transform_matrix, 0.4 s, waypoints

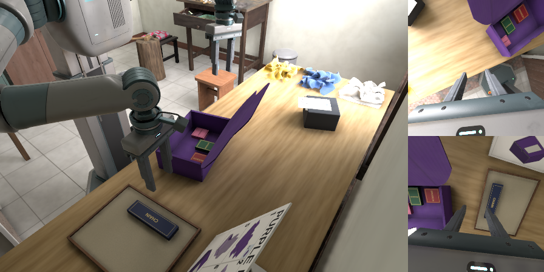R 593 -332 107, 0 0 -100, 0 -100 0, 59. L 504 164 178, 1 -11 -99, -38 -92 9, 56. Base. Camera 950 -649 617, -43 64 -63, 85 53 -4
right matrix: 1.000 0.004 0.000 0.593 0.004 -1.000 0.005 -0.332 0.000 -0.005 -1.000 0.107; gripper: 0.059
left matrix: 0.925 -0.380 0.014 0.504 -0.376 -0.920 -0.108 0.164 0.054 0.095 -0.994 0.178; gripper: 0.056
base: 0.000 0.000 0.000

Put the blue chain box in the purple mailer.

right matrix: 0.999 -0.044 0.000 0.608 -0.044 -0.999 -0.005 -0.400 0.000 0.005 -1.000 0.059
left matrix: 0.925 -0.380 0.013 0.504 -0.376 -0.920 -0.107 0.164 0.053 0.094 -0.994 0.178
